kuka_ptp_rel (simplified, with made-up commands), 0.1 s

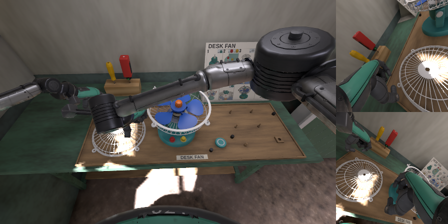R joints 91 1 -104 103 51 -90 114, 374 122 1011, 0 0 -100, 99 -11 0, 18, tips 17 23 106, 17 70 108, 6 43 74, -10 40 66, -21 39 60. L joints 57 64 -73 85 91 -40 -23, 527 312 927, -1 0 -100, -81 58 1, 17, tips 17 -24 106, 17 -68 108, 6 -44 74, -10 -40 66, -21 -39 60. Torso joints 372. Base. Head 0 49. Camera 88 1 1426, 64 0 -77, 0 -100 0

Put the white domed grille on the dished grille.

R: PTP_REL {A1 -5.58, A2 -1.73, A3 0.85, A4 -3.74, A5 -3.29, A6 -3.39, A7 2.80}
R: GRIP(17.0)
R: SET_index({index_x -0.2, index_y -1.0, index_z -0.1})
L: PTP_REL {A1 -0.92, A2 -2.65, A3 0.69, A4 -4.81, A5 3.15, A6 -0.62, A7 -6.33}
L: SET_thumb({thumb_x 0.6, thumb_y -1.3, thumb_z 0.0})
